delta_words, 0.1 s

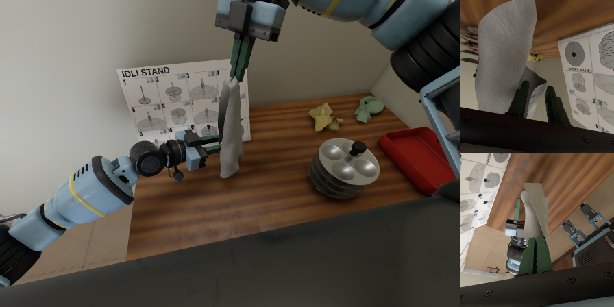R 14 205 356, -20 94 -28, 83 1 -56, 2. L -32 423 354, 81 31 49, -51 -1 86, 28. Base. Camera 563, 0 80 60, 100 0 0

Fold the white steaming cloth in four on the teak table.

R right 0 close 2 L left 1 close 7
